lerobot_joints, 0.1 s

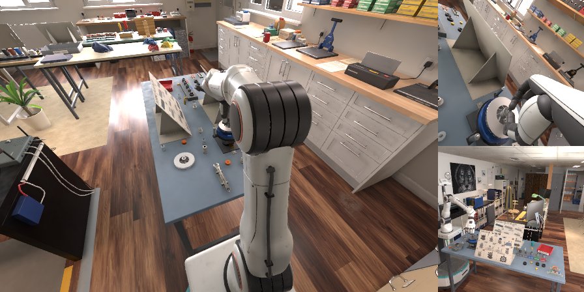R joints 10 15 98 -54 57 56, 656 -196 158, -1 -1 -100, 49 -87 0, 0, tips 24 52 154, 26 80 157, 9 64 90, -14 59 80, -31 59 73. Torso joints 460. Base. Head -22 45. Camera 16 125 689, 66 -27 -71, -37 -93 0
{"j1.pos": 9.8, "j2.pos": 14.7, "j3.pos": 98.0, "j4.pos": -54.0, "j5.pos": 57.4, "j6.pos": 56.2, "grip.pos": 0, "thumb_x.pos": 23.7, "thumb_y.pos": 52.2, "thumb_z.pos": 154.3, "index_x.pos": 26.4, "index_y.pos": 79.7, "index_z.pos": 156.6, "middle_x.pos": 9.1, "middle_y.pos": 63.8, "middle_z.pos": 89.7, "ring_x.pos": -14.0, "ring_y.pos": 59.2, "ring_z.pos": 80.3, "little_x.pos": -31.3, "little_y.pos": 59.2, "little_z.pos": 72.7, "t1.pos": 459.7, "forward.pos": 0.0, "left.pos": 0.0, "turn_left.pos": 0.0, "pan.pos": -22.0, "tilt.pos": 44.8}

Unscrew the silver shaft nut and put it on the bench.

{"j1.pos": 13.3, "j2.pos": 11.6, "j3.pos": 102.1, "j4.pos": -42.7, "j5.pos": 43.7, "j6.pos": 40.3, "grip.pos": 0, "thumb_x.pos": 25.9, "thumb_y.pos": 60.2, "thumb_z.pos": 150.3, "index_x.pos": 27.9, "index_y.pos": 70.7, "index_z.pos": 152.5, "middle_x.pos": 9.1, "middle_y.pos": 63.9, "middle_z.pos": 89.3, "ring_x.pos": -14.8, "ring_y.pos": 61.0, "ring_z.pos": 79.2, "little_x.pos": -30.9, "little_y.pos": 59.3, "little_z.pos": 72.4, "t1.pos": 459.6, "forward.pos": 0.0, "left.pos": 0.1, "turn_left.pos": 0.0, "pan.pos": -22.0, "tilt.pos": 44.8}
